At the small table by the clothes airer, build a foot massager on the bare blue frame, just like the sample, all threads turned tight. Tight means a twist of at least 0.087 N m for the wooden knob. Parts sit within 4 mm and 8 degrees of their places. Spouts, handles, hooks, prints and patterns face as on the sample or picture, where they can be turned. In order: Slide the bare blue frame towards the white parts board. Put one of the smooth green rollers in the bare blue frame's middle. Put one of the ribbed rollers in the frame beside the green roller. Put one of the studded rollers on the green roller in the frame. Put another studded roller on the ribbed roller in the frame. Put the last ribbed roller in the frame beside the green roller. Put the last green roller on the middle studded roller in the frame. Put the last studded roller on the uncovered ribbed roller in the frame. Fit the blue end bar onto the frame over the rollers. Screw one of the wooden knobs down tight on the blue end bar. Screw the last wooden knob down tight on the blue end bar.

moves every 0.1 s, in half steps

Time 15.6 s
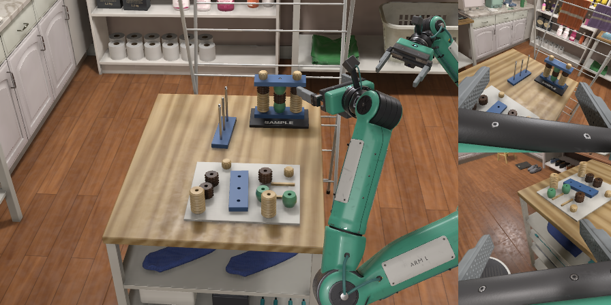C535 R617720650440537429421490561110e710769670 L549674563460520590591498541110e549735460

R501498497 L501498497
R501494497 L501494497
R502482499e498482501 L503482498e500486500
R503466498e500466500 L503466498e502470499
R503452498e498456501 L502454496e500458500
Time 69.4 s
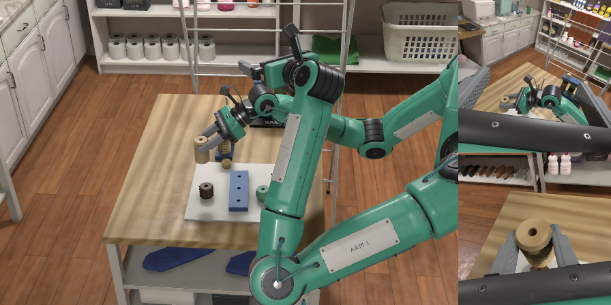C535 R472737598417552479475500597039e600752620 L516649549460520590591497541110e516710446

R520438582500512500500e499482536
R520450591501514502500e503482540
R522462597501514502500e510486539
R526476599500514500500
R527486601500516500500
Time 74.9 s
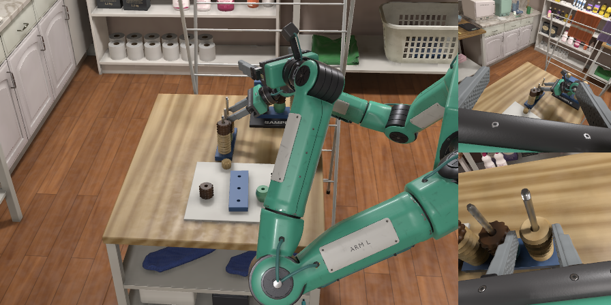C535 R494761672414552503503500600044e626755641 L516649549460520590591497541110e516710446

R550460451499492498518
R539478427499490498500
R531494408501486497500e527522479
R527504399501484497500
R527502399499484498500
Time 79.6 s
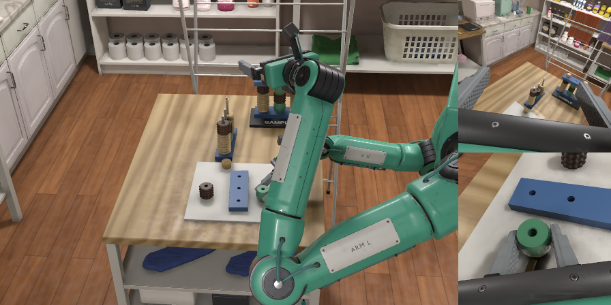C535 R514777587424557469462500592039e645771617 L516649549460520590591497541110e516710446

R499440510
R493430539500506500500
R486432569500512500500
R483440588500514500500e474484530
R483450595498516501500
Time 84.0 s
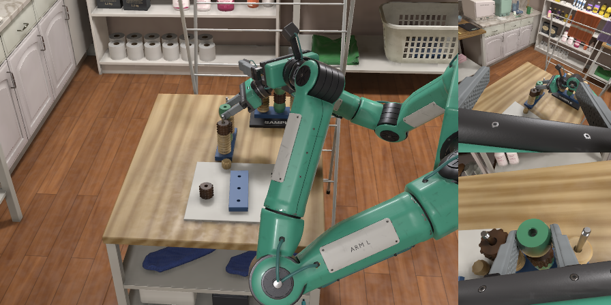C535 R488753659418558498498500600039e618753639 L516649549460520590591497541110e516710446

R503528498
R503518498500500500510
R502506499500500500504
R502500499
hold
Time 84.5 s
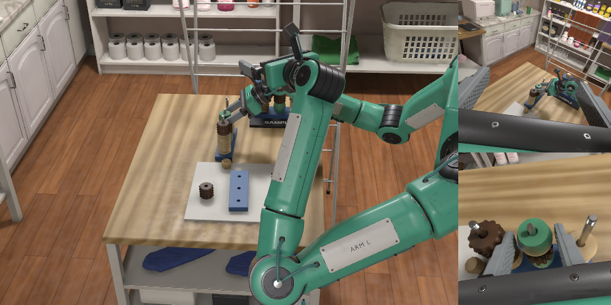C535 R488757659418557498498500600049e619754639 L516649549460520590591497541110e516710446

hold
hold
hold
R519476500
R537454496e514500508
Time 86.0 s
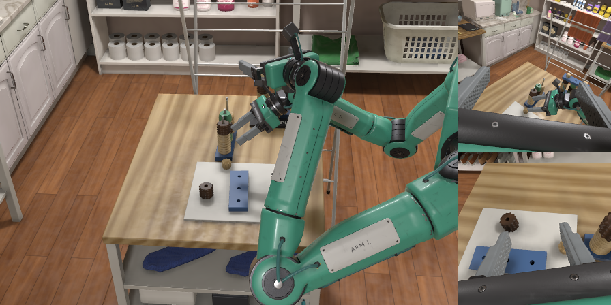C535 R496745613420558484480499598062e622760629 L516649549460520590591497541110e516710446

R448528415498490501500
R447534422498490501500
R451544436500492500500
R459550452500494500500
R472544473
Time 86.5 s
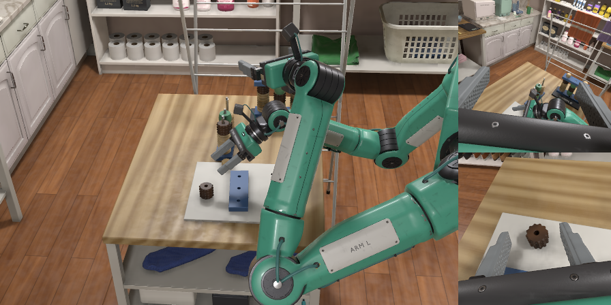C535 R483757596421558478473500596062e612761618 L516649549460520590591497541110e516710446

R485530491
R496516498
R500504500
hold
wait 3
R504496502
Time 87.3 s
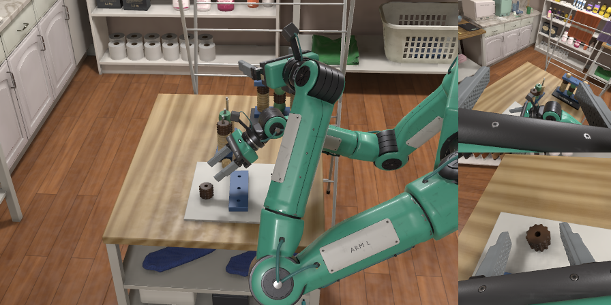C535 R481760595421557478473500596062e611761616 L516649549460520590591497541110e516710446

hold
hold
hold
R494518499
R483540496
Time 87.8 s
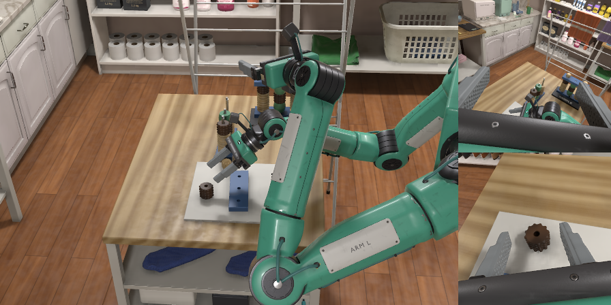C535 R480763595421558478473500596062e611761616 L516649549460520590591497541110e516710446

R479552492
R477554493
R481548495e489500478
R485536495
R493524497
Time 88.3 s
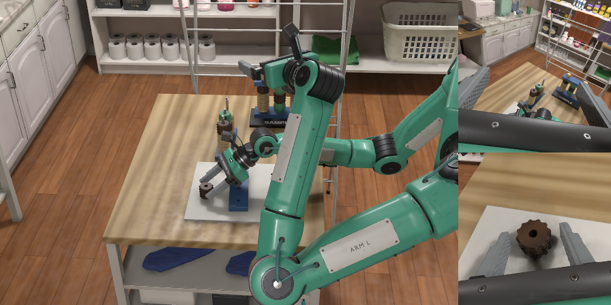C535 R474776593421558478473500596062e609762612 L516649549460520590591497541110e516710446

R496514498
hold
hold
R503498501500500500467
hold
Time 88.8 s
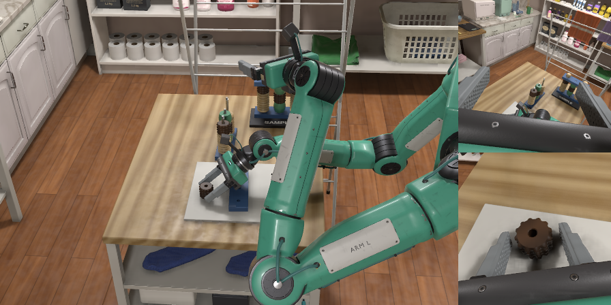C535 R474777593421558478473500596049e609762611 L516649549460520590591497541110e516710446

hold
hold
hold
hold
R505466504
R511436510500502500500
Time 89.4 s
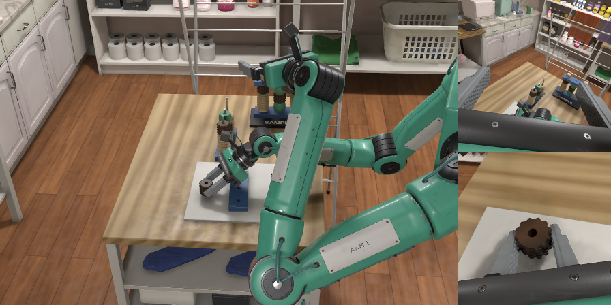C535 R474773593421557478473500596038e608761612 L516649549460520590591497541110e516710446

R531422523500506500500
R553424540500508500500
R567432555500510500500
R571438562500512500500
R568442569500512500500e540506532
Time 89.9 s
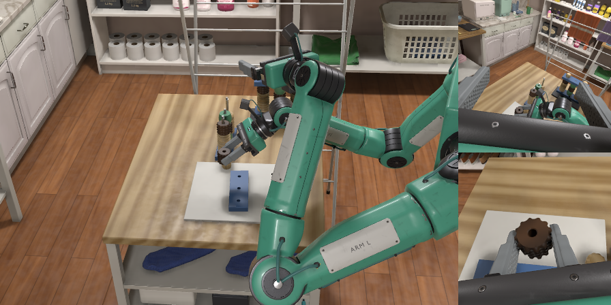C535 R489754606419558486482500598038e616762620 L516649549460520590591497541110e516710446

R559446577500514500500
R549452587500514500500
R540456595500514500500
R530460603500516500500
R522466604500514500500
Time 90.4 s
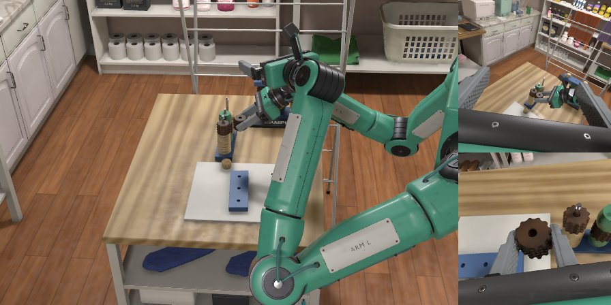C535 R499743629418558496494500600038e624760631 L516649549460520590591497541110e516710446

R514472599500514500500e504482533
R509476591500512500500e500484526
R507482569500510500500
R505488546
R502494522501504502500
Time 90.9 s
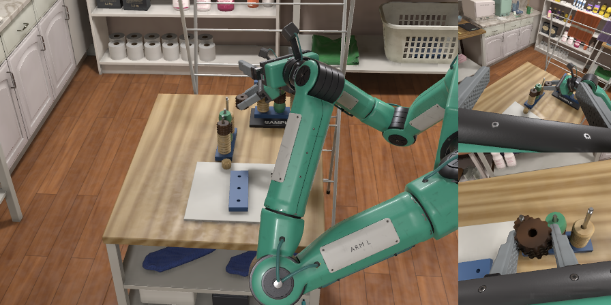C535 R501738651418558503504500600038e625756639 L516649549460520590591497541110e516710446

R501496506
hold
hold
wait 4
R501498497
hold
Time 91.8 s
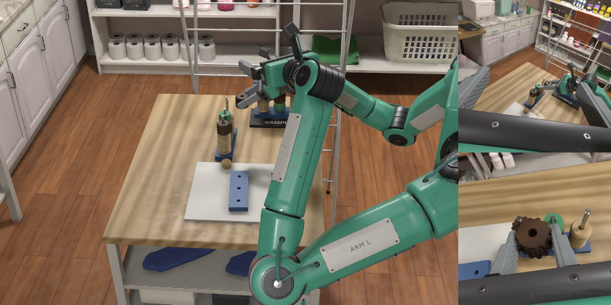C535 R501738651418557504505500600038e625756639 L516649549460520590591497541110e516710446

R502498499
hold
R497500514
R484500535
R472500557
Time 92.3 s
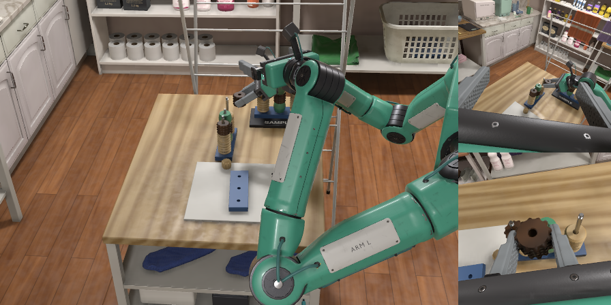C535 R499738655418557504505500600038e623754640 L516649549460520590591497541110e516710446

R464500571
R464502571500500500500
R468502566500500500500
R478508549e474480507
R492516521e488496496
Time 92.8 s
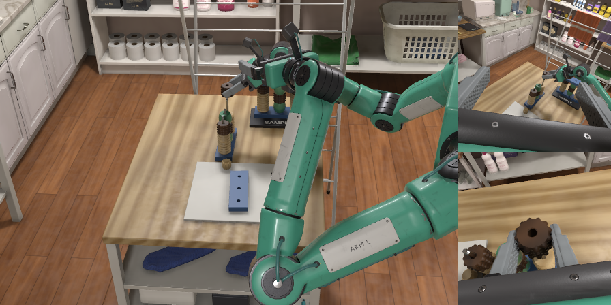C535 R490740672418558503504500600038e616747645 L516649549460520590591497541110e516710446

R499518503e498504492
R502516499
R502510499
hold
hold
R503498498
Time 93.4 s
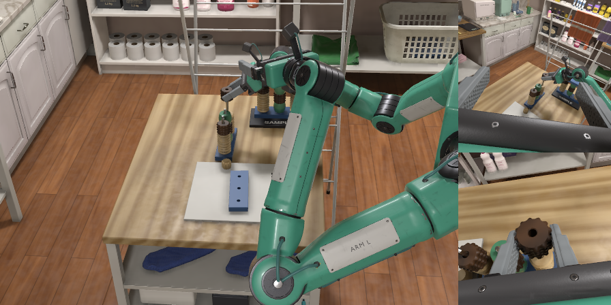C535 R490744673418557504504500600038e617748644 L516649549460520590591497541110e516710446

hold
R503510498
R503532498
R502550499
R502552499
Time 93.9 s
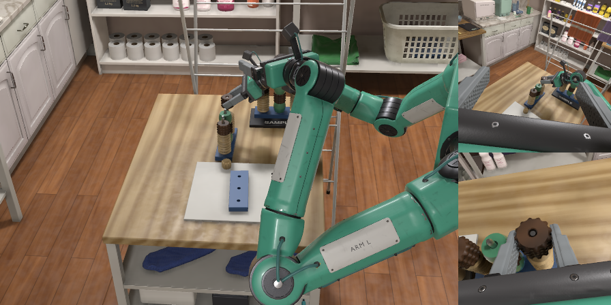C535 R490750673418558504504500600038e618750643 L516649549460520590591497541110e516710446

R503540498
R503528498
R502514499500500500510
R502502499500500500505
hold
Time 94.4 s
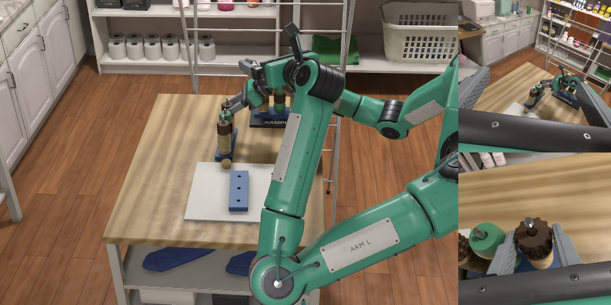C535 R490757673418558504504500600043e620751641 L516649549460520590591497541110e516710446

hold
R502498499
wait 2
R518476498
R536452497e515502509
R548438494500498500500e523500514
R553438486500494496500e524494520
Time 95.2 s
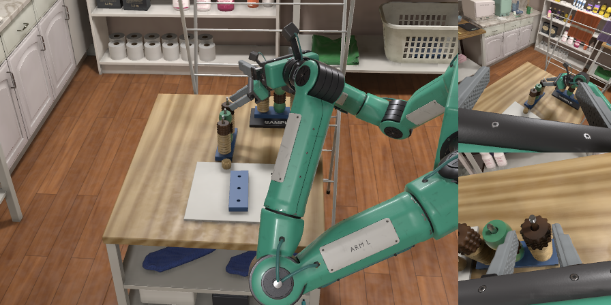C535 R496750672418558503504500600043e624752643 L516649549460520590591497541110e516710446

R550450462500482488500
R544474438502468480532
R536492424503458475500
R532502417505454474500
R530508416507452472500
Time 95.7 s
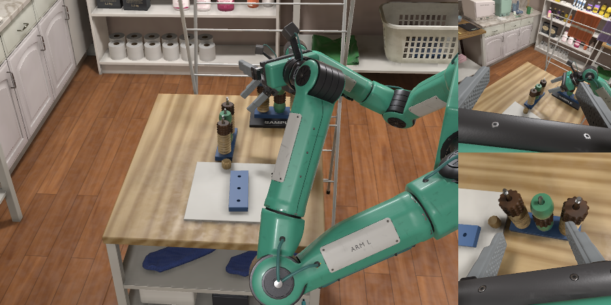C535 R507744656432572483475499597075e626747651 L516649549460520590591497541110e516710446

R529508417508452474500e469478507
R525510419510454475500e462480502
R518512419513454476500e455478499
R512516420516454476500e449476494
R506520421517452478500e443476488
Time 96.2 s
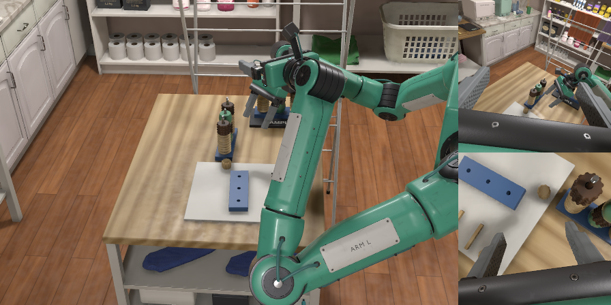C535 R513747634462587469436500577075e617741652 L516649549460520590591497541110e516710446

R496524425519454481500e437478482
R489526425522454482500e433478475
R482528424523454484500e431464479
R474532427524456485500e429456480
R471534429524456490500
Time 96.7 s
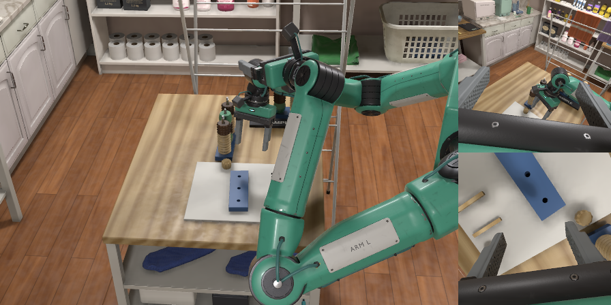C535 R508756614490597478409500543075e599733647 L516649549460520589591497541110e516710446

R469532430525456492500
R471530433525458494500
R473526441521462496500
R480520456516472500500
R488510472512482500500
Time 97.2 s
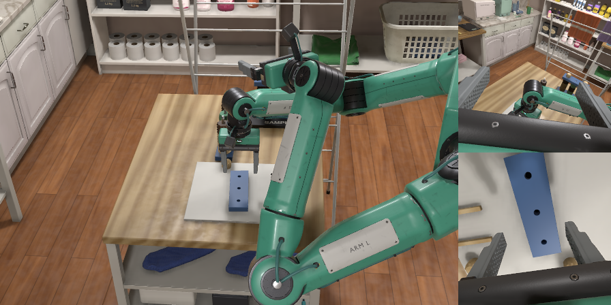C535 R500764598500600498400500508075e584727635 L516649549460520590591497541110e516710446

R496504486
hold
hold
hold
hold
R501526502
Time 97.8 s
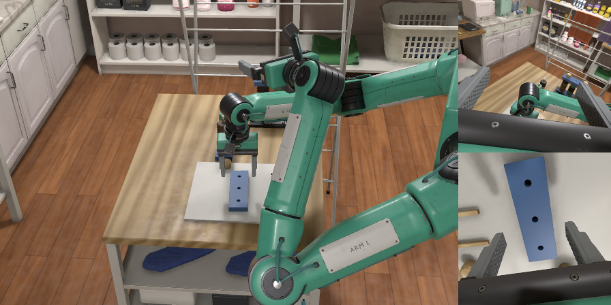C535 R499765596500600500400500504075e583726634 L516649549460520590591497541110e516710446

R501554502499498503500
R503562501e512526488
R504552502e508524486
R503536501
R503520501
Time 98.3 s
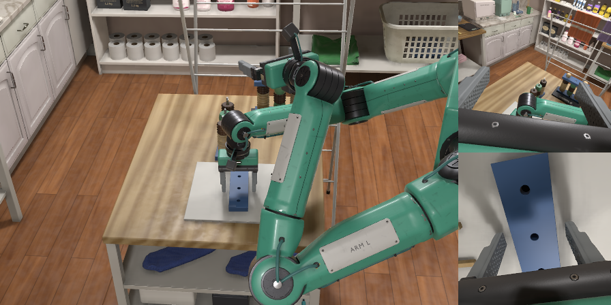C535 R499779596499600500400499503075e586732632 L516649549460520590591497541110e516710446

R503506501
hold
R503498501500500500467
hold
hold
